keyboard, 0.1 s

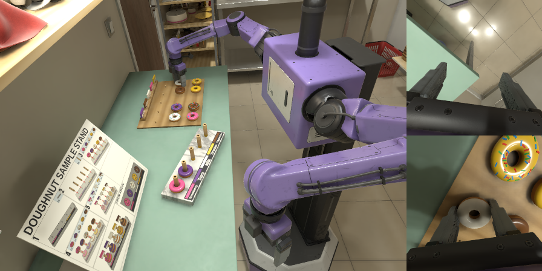R -205 759 1348, 0 100 1, 66 1 -75, 55. L 82 609 321, 0 100 0, 51 0 -86, 94. Base. Camera 780, -6 65 76, 100 10 0

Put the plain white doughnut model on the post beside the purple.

R> r13 x6
